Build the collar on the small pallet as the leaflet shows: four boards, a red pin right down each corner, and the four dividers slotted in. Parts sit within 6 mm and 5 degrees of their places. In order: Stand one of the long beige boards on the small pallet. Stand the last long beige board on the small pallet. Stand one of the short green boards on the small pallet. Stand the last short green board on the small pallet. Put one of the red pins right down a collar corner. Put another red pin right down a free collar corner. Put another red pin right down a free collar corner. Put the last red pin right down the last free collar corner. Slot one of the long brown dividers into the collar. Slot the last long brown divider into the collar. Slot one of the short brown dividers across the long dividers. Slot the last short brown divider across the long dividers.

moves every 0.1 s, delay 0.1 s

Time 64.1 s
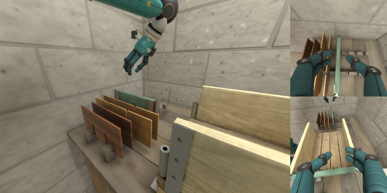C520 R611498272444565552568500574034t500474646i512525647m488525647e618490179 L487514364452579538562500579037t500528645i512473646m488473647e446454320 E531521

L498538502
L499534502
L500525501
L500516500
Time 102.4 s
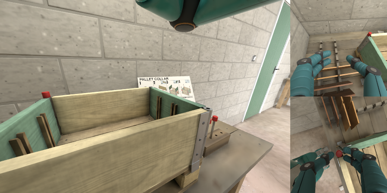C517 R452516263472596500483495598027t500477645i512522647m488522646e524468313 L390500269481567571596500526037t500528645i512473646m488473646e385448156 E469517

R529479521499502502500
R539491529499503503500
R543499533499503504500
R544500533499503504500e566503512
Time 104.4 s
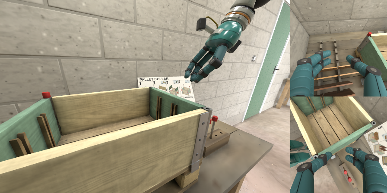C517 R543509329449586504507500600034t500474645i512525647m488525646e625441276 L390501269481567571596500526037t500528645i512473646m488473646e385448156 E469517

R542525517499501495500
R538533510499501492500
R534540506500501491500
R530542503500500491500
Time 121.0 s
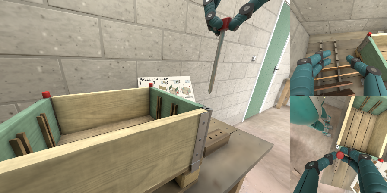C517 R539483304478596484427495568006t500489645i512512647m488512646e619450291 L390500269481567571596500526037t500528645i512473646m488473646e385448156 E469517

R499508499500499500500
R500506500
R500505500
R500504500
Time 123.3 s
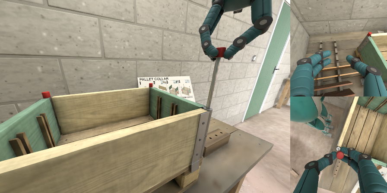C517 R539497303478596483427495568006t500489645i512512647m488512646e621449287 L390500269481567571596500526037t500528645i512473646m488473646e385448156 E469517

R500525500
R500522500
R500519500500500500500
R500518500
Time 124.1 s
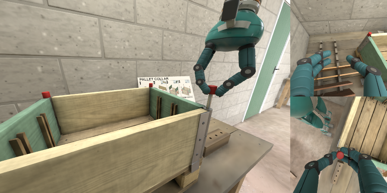C517 R539516303478596482427496568006t500489645i512512647m488512646e622453289 L390500269481567571596500526037t500528645i512473646m488473646e385448156 E469517

R500514500
R500507500
R500503500
hold
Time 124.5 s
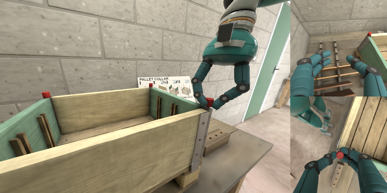C517 R539521303478596483427495568006t500488645i512512647m488511646e622454290 L390501269481567571596500526037t500528645i512473646m488473646e385448156 E469517

hold
Rt500508497i500492497m500495498
Rt500501500i500500501m500500501
Rt500499500i500502500m500502500
Rt500498499i500503499m500503500
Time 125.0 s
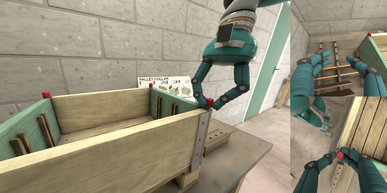C517 R538521303478596483427495568009t500486646i512513648m488511645e621454290 L390501269481567571596500526037t500528645i512473646m488473646e385448156 E469517

Rt500497499i500503499m500505500
Rt500495499i500505499m500507501
Ri500504500m500509503
Ri500502500m500511503
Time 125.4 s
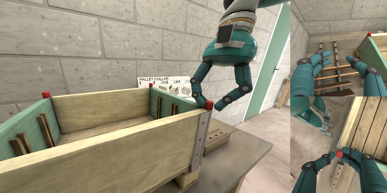C517 R539521303478596483427495568017t500481645i512518647m488513644e621454290 L390500269481567571596500526037t500528645i512473646m488473646e385448156 E469517

Rm500511504
Rm500512504
Rm500512504
Rm500512504
Rm500513504
E508500
Rm500513504 E532502
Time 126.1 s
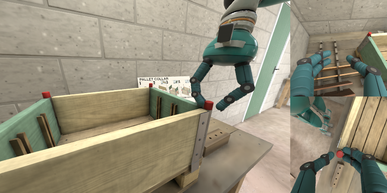C517 R539521303478596483427495568021t500480645i512518647m488518645e622454289 L390501269481567571596500526037t500528645i512473646m488473646e385448156 E469517

E565505
Rm500513504 E594508
E607509
Rm500513504 E599508
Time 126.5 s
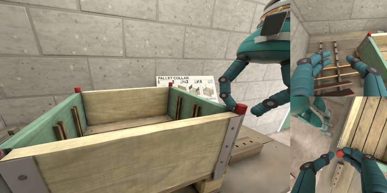C518 R558520289474596490449495586021t500480645i512518647m488519646e634453253 L407500298501567574600500498037t500528645i512473646m488473646e370448191 E485519

E573506
hold
hold
hold
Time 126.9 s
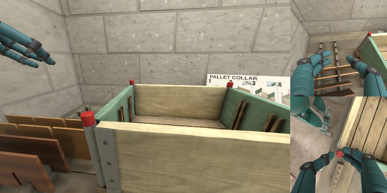C520 R574519268472596499477495597022t500480645i512518647m488520647e636453211 L432499322524567570595500468037t500528645i512473646m488473646e365447231 E502520

hold
hold
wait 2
R500496500t500493501i500507500m500519502 L500502501499496500500t500495500i500505500m500505500
R500488501m500521502 L499505501499492499500
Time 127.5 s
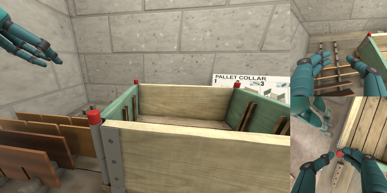C520 R575519267472596499478495597023t500480645i512519647m488522647e635452209 L433499323524567570595500468037t500528645i512473646m488473646e365447233 E503520

R501476502t500495500m500507499 L498508502499487499500t500495500m500505500
R504467502499502501500m500492498 L496511502498482499500t500496499
R513470508500508504500m500488498 L496513502498478499500t500487496i500509498m500509498
R522477514501514508500m500491499 L496514503498475498500t500496499i500503499m500503499e514498531
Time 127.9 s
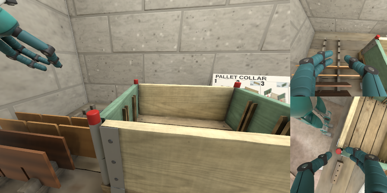C520 R576508268471596499480495598037t500474645i512525647m488532648e634447206 L431504324509569572599498490025t500521645i512478646m488479646e368448241 E503520

R527485518501518510500m500495499 L496515503498474498500t500491497i500508498m500508498e516499533
R529491520501519510500 L495514504498474499500t500506502i500497501m500497501
R530494520501519510500 L495516504497474499500
R530494520501519510500 L495515504497474498500
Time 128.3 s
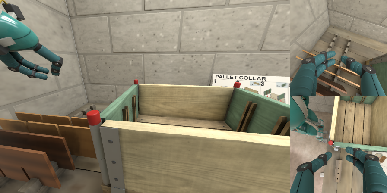C520 R588502277458590510508493599034t500474645i512525647m488526647e631439199 L429510325483572567596496529016t500516644i512483645m488483646e375449255 E503520

R530494520501519509500 L495516503497474498500
R529494520501519509500 L495516503497474499500
R529494519501519510500 L495515504497474499500
R529494519502519510500 L495515504497474499500e522507524
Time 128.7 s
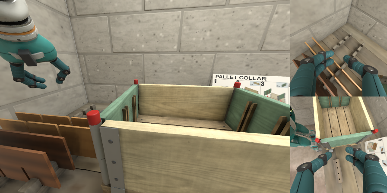C520 R601499285451583525537495593034t500474645i512525647m488525647e630439197 L426517326461575553577496563024t500521645i512480646m488480646e384453268 E503520

R526494518502518509500 L495516504498474499500e522508522
R523495516501515508500 L494516505498474498500e520510519
R517497511500511506500 L494518505497474498500
R510498507500507503500 L494521504497476498500
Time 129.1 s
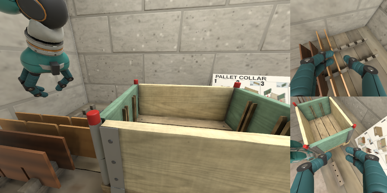C520 R612496293448576539559499581034t500474645i512525647m488525647e631440198 L423524328446578531546497589024t500521645i512480646m488480646e393457276 E503520

R505499504501504501500 L495525503498480499500
L496526502499485500500
L497521501499490500500
L499513501500495499500
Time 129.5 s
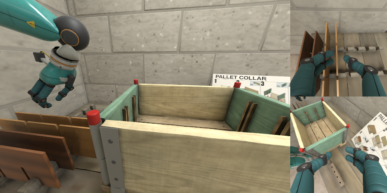C520 R614496294449575542563500577034t500474645i512525647m488525647e631439197 L421535328441580512520500598024t500521645i512480646m488480646e398464281 E503520

L500506501500498499500
L500503501500499500500
hold
hold
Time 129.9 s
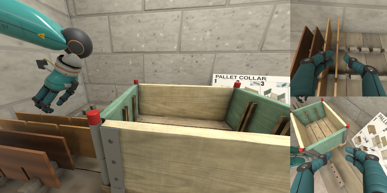C520 R614496294449575542563500577034t500474645i512525647m488525647e631439197 L421537329441580510516500599024t500521645i512480646m488480646e399465281 E503520

hold
L499511498t500496500i500504500m500504500
L498522497499500499500
L498528498t500496500i500504500m500504500
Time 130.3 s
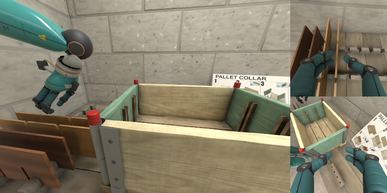C520 R614496294449575542563500577034t500474645i512525647m488525647e630439198 L420541328441580510516500599020t500519645i512481646m488482646e399468281 E503520

L499527500t500496500i500504500m500504500
L500519500t500496500i500504500m500504500
L500510500t500496500i500504500m500504500
Lt500496500i500504500m500504500
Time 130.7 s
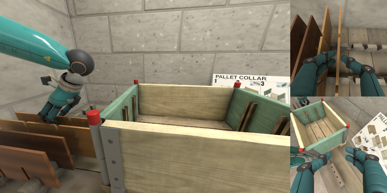C520 R614496294449575542563500577034t500474645i512525647m488525647e631439197 L420550328441581509516501599011t500514645i512486646m488486646e400473282 E503520

Lt500496500i500504500m500504500
Lt500496500i500504500m500504500
L500500500t500496500i500504500m500505500
Lt500499500i500501500m500501500
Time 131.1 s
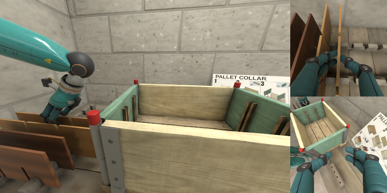C520 R614496294449575542563500577034t500474645i512525647m488525647e631439197 L420551328441581509516500599003t500511646i512490647m488490647e400473282 E503520

L500499500t500488494i500509496m500510496
L500492500499499500500t500476486i500518491m500519490
L500483500498498501500t500469479i500525486m500525485
L501473501497497501500
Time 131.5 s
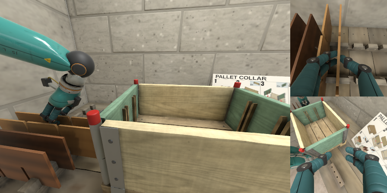C520 R614496294449575542563500577034t500474645i512525647m488525647e631439197 L420548328441581508515502599000t500509645i512491646m488491646e400471282 E503520

L501465501497497501500m500525486
L501456501
L500451500t500471481e499467496
L500448500499501500500e501459494
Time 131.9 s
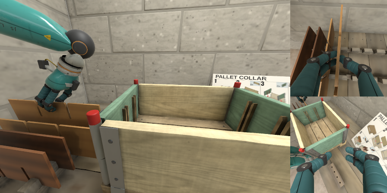C520 R614496294449575542563500577034t500474645i512525647m488525647e630439197 L420532328440580504512505599000t500508644i512491646m488492646e400461281 E503520

L502447500499503500500e503458492
L505449501500511500500e499463489
L509452502500520500500e495471487
L511457503499525500500e492477486
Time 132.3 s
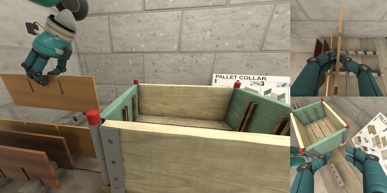C520 R614496294449575542563500577034t500474645i512525647m488525647e630439198 L422509329441580511524505597000t500508644i512491646m488492646e399445276 E503520

L512459504500527500500
L516466503500527500500
L521471502500528500500
L528480499500528500500
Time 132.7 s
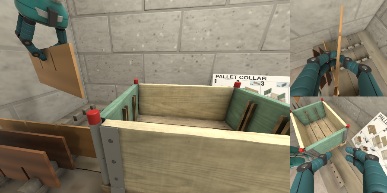C520 R614496294449575542563500577034t500474645i512525647m488525647e630439197 L429492331451580533561505579000t500508644i512491646m488492646e395437270 E503520

L534488497500527500500
L539494496500528500500
L543498495500528500500
L544500495500528500500
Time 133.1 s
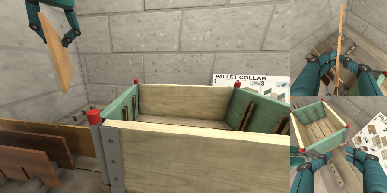C520 R614496294449575542563500577034t500474645i512525647m488525647e630439197 L444488329469580551588505546000t500508644i512491646m488492646e395436269 E503520

L543500495499528500500
L542500495499528500500
L542500495500528499500
L542500496500528499500
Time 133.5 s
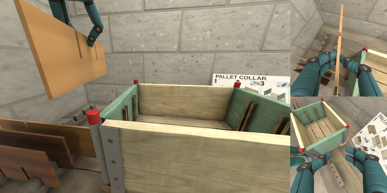C520 R614496294449575542563500577034t500474645i512525647m488525647e630439197 L464488327492580559600506506000t500508644i512491646m488492646e397437272 E503520

L541500496500528500500
L540500496499528500500
L540499497499528500500
L538500498500528500500e508504507
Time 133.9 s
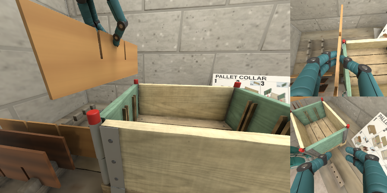C520 R614496294449575542563500577034t500474645i512525647m488525647e630439197 L483488325517581556593505464000t500508644i512491646m488492646e401439275 E503520

L537500498500528500500
L536499498499528500500
L536499498499529500500i500525486
L535499498499529500500
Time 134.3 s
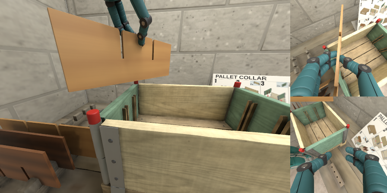C520 R614496294449575542563500577034t500474645i512525647m488525647e630439197 L500487324539581544570505428000t500508644i512491646m488492646e406442279 E503520

L535499499500528501500
L536499499500528501500
L536500499499528501500
L535500499499528500500
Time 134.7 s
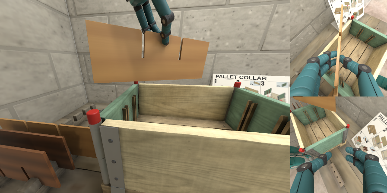C520 R614496294449575542563500577034t500474645i512525647m488525647e630439197 L516487323552582523534505406000t500508644i512491646m488492646e417448286 E503520

L533499499500527500500
L528500499500522500500
L522501499500517500500
L515504499501512500500
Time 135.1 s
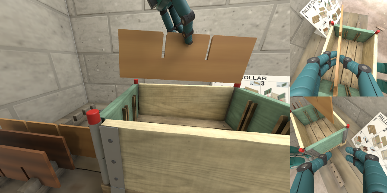C520 R614496294449575542563500577034t500474645i512525647m488525647e630439197 L529487322557582502498504400000t500508644i512491646m488492646e431454290 E503520

L509507499501507500500
L504508500500503501500
L502506500500501501500
L501504500
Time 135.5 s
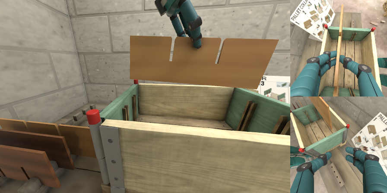C520 R614496294449575542563500577034t500474645i512525647m488525647e630439197 L533490322556583497488505401000t500508644i512491646m488492646e435456290 E503520

L500503500
L500502500
L500501500
Lt500472482
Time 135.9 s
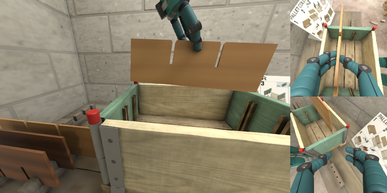C520 R614496294449575542563500577034t500474645i512525647m488525647e630439197 L533491322556583497488505401000t500508644i512491646m488492646e435456291 E503520

hold
hold
L499502498501500500500
L499505497502501499500
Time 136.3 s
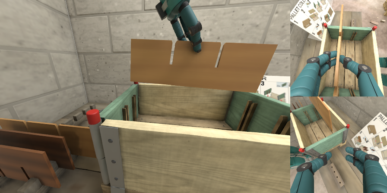C520 R614496294449575542563500577034t500474645i512525647m488525647e630439197 L533492321556583498488506401000t500508644i512491646m488492646e434456291 E503520

L500508498502501499500
L501509499
L504509499
L506509499
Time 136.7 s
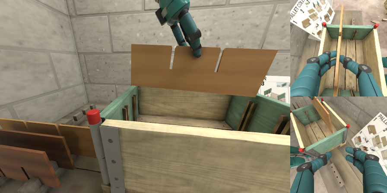C520 R614496294449575542563500577034t500474645i512525647m488525647e630439197 L534496321557582499487507401000t500508644i512491646m488492646e433458291 E503520

L505510500
L501511500
L497511500500500498500
L495511500500499496500e489507499
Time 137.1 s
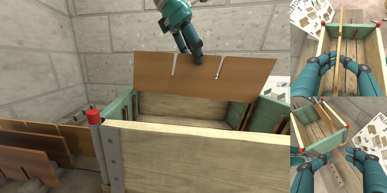C520 R614496294449575542563500577034t500474645i512525647m488525647e630439197 L535500320557582499487507401000t500508644i512491646m488492646e433461291 E503520

L495512501499499496500e489508499
L496512500499500497500
L497518500
L499519501
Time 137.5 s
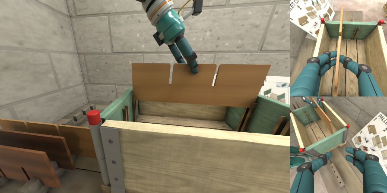C520 R614496294449575542563500577034t500474645i512525647m488525647e631439197 L533507321561579498488507401000t500508644i512491646m488492646e429466291 E503520

L500523500
L500524499
L500525499i500526485m500526485
L500525500
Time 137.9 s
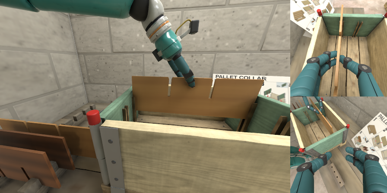C520 R614496294449575542563500577034t500474645i512525647m488525647e630439197 L533517321561579498488507401000t500508644i512491646m488492646e429471291 E503520

L500526500
L500525500
L500522500
L500518500
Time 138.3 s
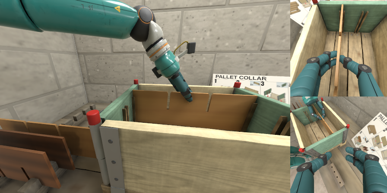C520 R614496294449575542563500577034t500474645i512525647m488525647e630439197 L533528321561579498488507401000t500508644i512491646m488492646e430478291 E503520

L500514499
L500510499
hold
hold
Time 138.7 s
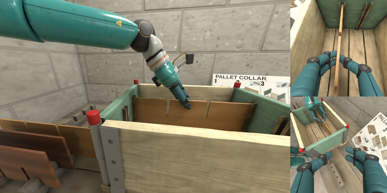C520 R614496294449575542563500577034t500474645i512525647m488525647e630439197 L533533321561579499488507401000t500508644i512491646m488492646e430480291 E503520

hold
L500501500t500485493i500514494m500514494
Lt500501500i500501500m500501500
Lt500501500i500499500m500499500
Lt500502500i500498500m500498500
Lt500503499i500497499m500497499
Lt500508500i500492500m500492500
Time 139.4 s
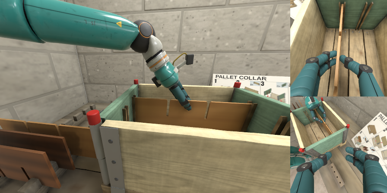C520 R614496294449575542563500577034t500474645i512525647m488525647e631439197 L533533321561579498488507401005t500511644i512488646m488489646e430480291 E503520

Lt500510501i500491500m500490500
Lm500493500
hold
Lm500499500
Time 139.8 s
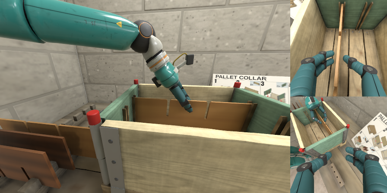C520 R614496294449575542563500577034t500474645i512525647m488525647e631439197 L533533321561579498488507401023t500521645i512480646m488480646e430480291 E503520

L500495500
L500487500
L500476500
L500465500
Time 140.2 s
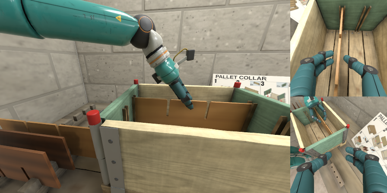C520 R614496294449575542563500577034t500474645i512525647m488525647e631439197 L533527321561579498488507401024t500521645i512480646m488480646e430477291 E503520

L495459500500497500500
L485459500500489500500e481469497
L475469500500481499500e471469493
L468485501499476499500e466475490
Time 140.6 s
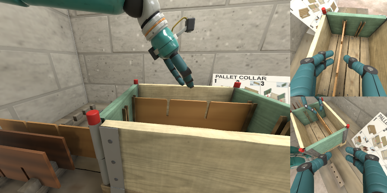C520 R614496294449575542563500578034t500474645i512525647m488525647e630439197 L527511321561579508504507400024t500521645i512480646m488480646e422465290 E503520

L465496501499473499500
L465499501499472499500
L465498501499471498500
L465499500499471499500
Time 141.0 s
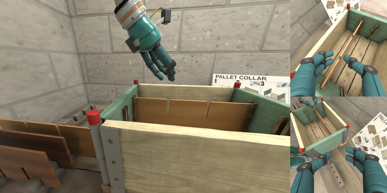C520 R614496294449575542563500577034t500474645i512525647m488525647e631439197 L512510322554578531544505411024t500521645i512480646m488480646e408458284 E503520

L465498501499471499500
L466498501499471499500
L466499501498472499500
L465500501499472499500
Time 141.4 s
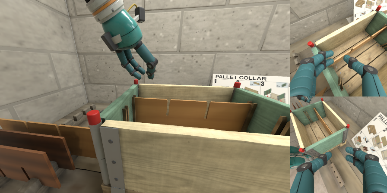C520 R614496294449575542563500577034t500474645i512525647m488525647e631439197 L496509323537578550578503437024t500521645i512480646m488480646e401455280 E503520

L465501501499471499500
L466502500499471499500
L466503499499472499500e497496497
L466505499499472499500e499496498
